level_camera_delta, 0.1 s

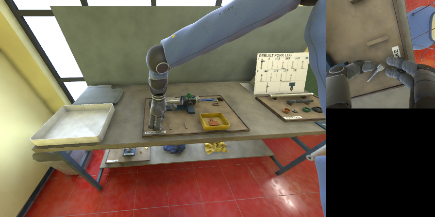R -22 468 426, -1 100 0, -32 0 -95, 26, tips 0 -25 158, 15 23 160, -15 24 160. Base. Camera 485, 0 64 77, 100 0 0

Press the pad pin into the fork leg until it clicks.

R500504500500500500499t500500499i500500500m500500500 B500500500
